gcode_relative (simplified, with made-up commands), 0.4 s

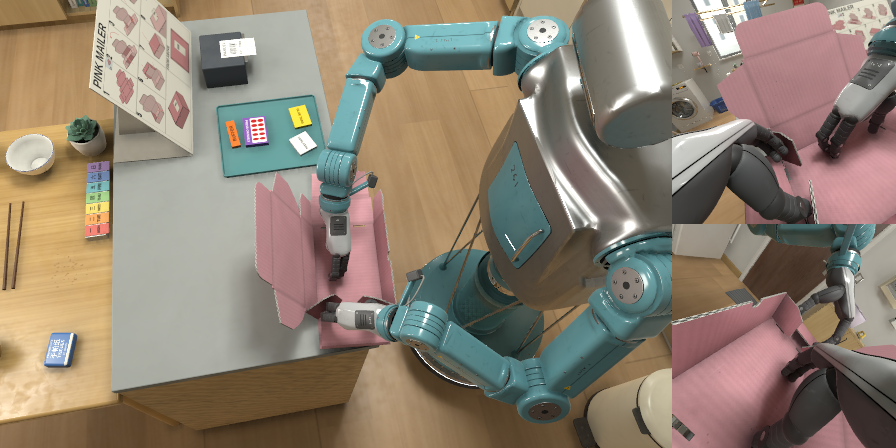R 496 -29 838, 13 -2 -99, 8 100 -1, 81, tips 15 -1 124, 21 94 125, 5 95 125. L 485 109 875, -4 -42 -91, -99 10 0, 64, tips 15 -7 124, 21 -87 125, 4 -86 125. Base. Camera 612 421 1907, -11 -44 -89, -98 18 4

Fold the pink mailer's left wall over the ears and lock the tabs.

T1 G91 G1 X0.0 Y0.0 Z0.0 A0.0 B0.0 C0.0 S65.7
T2 G91 G1 X-0.3 Y-1.3 Z21.0 A11.2 B-1.0 C-0.1 S64.3
T2 M100 (middle) -1.0 -1.0 0.3
